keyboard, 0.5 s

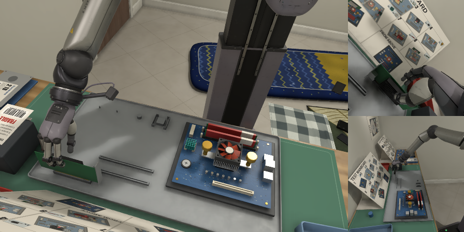R -209 481 324, -5 98 -19, -26 -19 -95, 29, tips 13 18 105, 20 60 105, 5 60 106, -8 34 55. Base. Camera 1361, 4 73 69, 100 -6 0

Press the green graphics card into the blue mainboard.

> f15 x1
